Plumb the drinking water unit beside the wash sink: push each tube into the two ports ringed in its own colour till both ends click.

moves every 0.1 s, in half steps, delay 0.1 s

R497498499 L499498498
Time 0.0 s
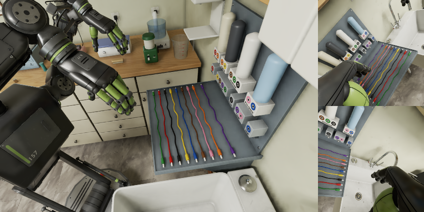C546 R463572330500600500595500469096t515488623i521606624m504606625r487607622l472604602e401548274 L447573401500600499405501531096t515512623i521394624m504394625r487393622l472396602e385567460

Lm500502500
Li498500500m500519499r500511501l500502501
R499498496 L497498497i496500500m500544485r500542494l502524507
Li495500500m501555462r502564467l506554496
Lm502542456r503552448l507561468
Li498500500m502518468r502524456l504538454
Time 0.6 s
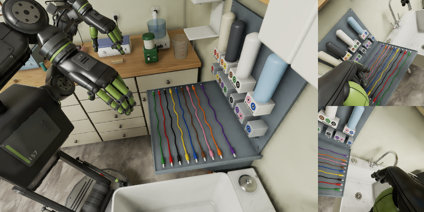C546 R463572330500600500595500469096t515488623i521606624m504606625r487607622l472604602e401548274 L447573401500600499405501531073t515512623i516395624m505452592r489457592l477449598e385567460

Ll502512463
L499498498m501501494r500500495l500500483
Lm500500496r500499495l501500494
Rm500498500 Lr500499496
Ri498500500m500481499r500489501l500498501
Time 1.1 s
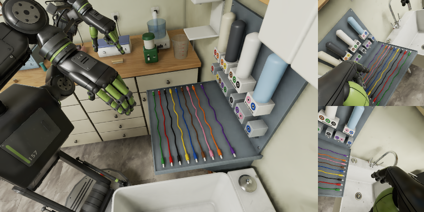C546 R463572330500600500595500469096t515488623i521606624m504606625r487607622l472604602e401548274 L447573401500600499405501531072t515512623i516395624m506456575r490460567l479461560e385567460

Ri496500500m500456485r500458494l502476507 Lr500500499
Ri495500500m502444462r502436467l506446496
Rm502458456r503449447l507439468
Ri498500500m502482468r502476456l504462454
Rl502488463
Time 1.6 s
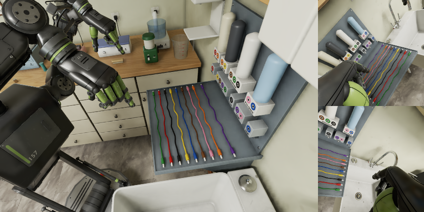C546 R463572330500600500595500469071t515488623i516604624m506544582r490540575l478539577e401548274 L447573401500600499405501531072t515512623i516395624m506456575r490460566l479461559e385567460

Rm500499494l500500483
Rm500500496r500501495l501500494
R497500499r500500498
R499502503504498500500m500500498r500500498
R499504509509498501500r500500498
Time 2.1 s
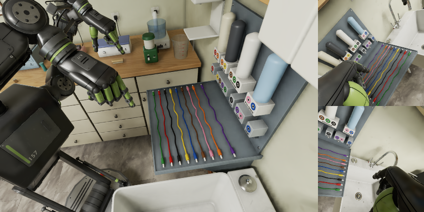C546 R463572331500600501595501470072t515488623i516605624m506544575r490540568l479539560e402548273 L447573401500600499405501531072t515512623i516395624m506456575r490460566l479461559e385567460

R498508516516496502500r500500498
R497512525523494504500e504506488
R495512532530494505500e502506484
R491512538537494507500e507512480
R487510544542494509500e510518477
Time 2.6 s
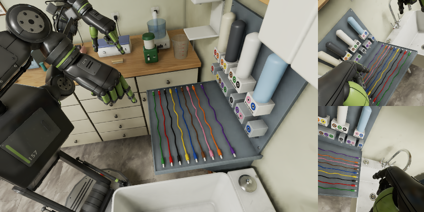C546 R462576341494596528596513477072t515488623i516605624m506544574r490540566l479539559e403551269 L447574401500600499405501531072t515512623i516395624m506456575r490460566l479461559e385567460

R486504551550496513500e511520474
R480498553556496517500e512524470
R474490555562498521500e510526466
R471478552568500525500e509530462
R468464549573502532500e510534460
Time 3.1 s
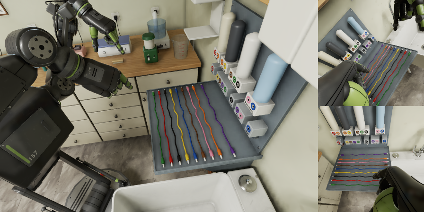C546 R456573356479568570592537491072t515488623i516605624m506544574r490540566l479539559e406557260 L447574401500600499405501531072t515512623i516395624m506456575r490460566l479461559e385567460

R467452541577504536500e509538458
R470438527581508541500e508540456
R477426511582510549500e506542455
R487418494585512557500e504544455
R499414475587512562500e501548454
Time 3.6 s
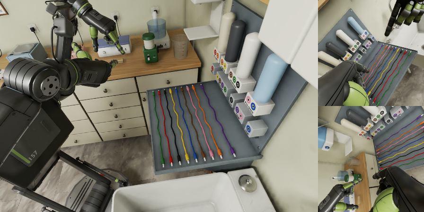C546 R449553364474490596569567525072t515488623i516605624m506544574r490540566l479539559e407568248 L447573401500600499405501531072t515512623i516395624m506456575r490460566l479461559e385567460

R511418453587512567500e499552455
R527426431586514571500
R541440413583516575500
R552460398582516577500
R559484389583516579500
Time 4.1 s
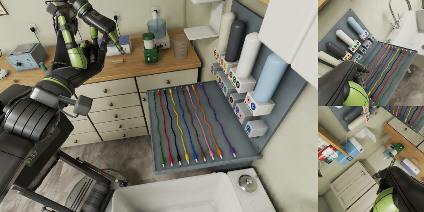C546 R460532343521421558529561574072t515488623i516605624m506544574r490540566l479539559e405581236 L447573401500600499405501531072t515512623i516395624m506456575r490460566l479461559e385567460

R566510379583516579500
R567536375580518578500
R560564375576520580500e480554467
R549586378573522577500e477552468
R538606384568524574500
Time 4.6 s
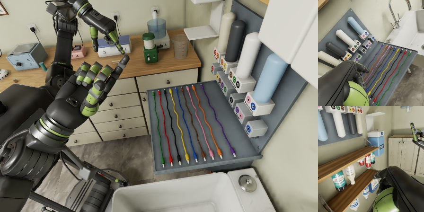C546 R480546307582443492516510598072t515488623i516605624m506544574r490540566l479539559e399595226 L447574401500600499405500531072t515512623i516395624m506456575r490460566l479461559e385567460

R522620392565526571500
R507630403559528569500
R490634414556530566500
R474632424548532563500
R462628431542534559500
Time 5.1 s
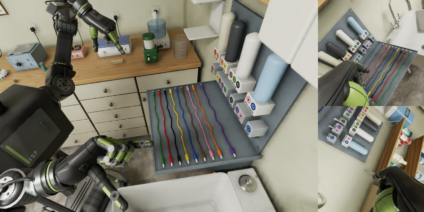C546 R480589279586523454550476583072t515488623i516605624m506544574r490540566l479539559e391606219 L447573401500600499405500531072t515512623i516395624m506456575r490460566l479461559e385567460

R451622440536532554500
R443612449531532550500
R440598457527530545500e479524491
R439584464520528539500
R441574470516526535500
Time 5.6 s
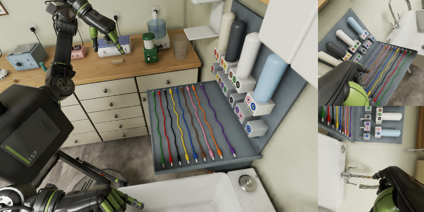C546 R465616267556564447577484561072t515488623i516605624m506544574r490540566l479539559e383612215 L447573401500600499405500531072t515512623i516395624m506456575r490460566l479461559e385567460

R445560474512522530500
R451548479508518527500
R458536482506516521500
R467524487504512516500
R479516491504508509500e496508500
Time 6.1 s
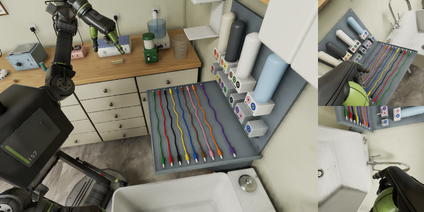C546 R451630261530578445589499546072t515488623i516605624m506544574r490540566l479539559e379613213 L447573401500600499405501531072t515512623i516395624m506456575r490460566l479461559e385567460

R490508495502504506500
hold
hold
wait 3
R499496498
hold
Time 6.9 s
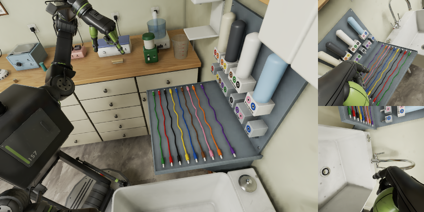C546 R450631261528579445589500545072t515488623i516605624m506544574r490540566l479539559e379614213 L447573401500600499405501531072t515512623i516395624m506456575r490460566l479461559e385567460

R497498499
hold
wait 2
L501500502
L506506509
L516516518500498500500
